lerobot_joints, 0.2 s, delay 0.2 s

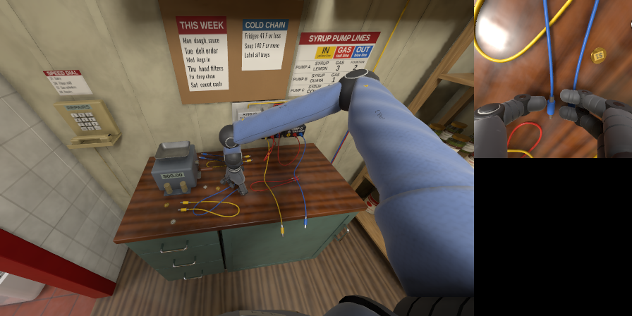R joints 98 25 -115 114 -72 -10 148, 680 -87 917, 14 -8 -99, 87 49 8, 21, tips 0 -22 158, 15 21 160, -15 21 160. Torso joints 779. Base. Camera 142 -16 1603, 75 -10 -65, -13 -99 0
{"j1.pos": 98.1, "j2.pos": 25.3, "j3.pos": -115.3, "j4.pos": 114.2, "j5.pos": -71.7, "j6.pos": -10.4, "j7.pos": 148.0, "grip.pos": 14, "thumb_x.pos": 0.0, "thumb_y.pos": -22.5, "thumb_z.pos": 158.5, "index_x.pos": 15.2, "index_y.pos": 20.9, "index_z.pos": 159.9, "middle_x.pos": -15.2, "middle_y.pos": 21.2, "middle_z.pos": 160.1, "t1.pos": 778.8, "forward.pos": 0.0, "left.pos": 0.0, "turn_left.pos": 0.0}

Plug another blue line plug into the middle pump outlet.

{"j1.pos": 97.6, "j2.pos": 25.7, "j3.pos": -115.7, "j4.pos": 114.0, "j5.pos": -71.3, "j6.pos": -11.1, "j7.pos": 147.4, "grip.pos": 14, "thumb_x.pos": 0.0, "thumb_y.pos": -22.7, "thumb_z.pos": 158.4, "index_x.pos": 15.2, "index_y.pos": 21.3, "index_z.pos": 159.8, "middle_x.pos": -15.2, "middle_y.pos": 21.1, "middle_z.pos": 160.2, "t1.pos": 778.7, "forward.pos": 0.0, "left.pos": 0.0, "turn_left.pos": 0.0}
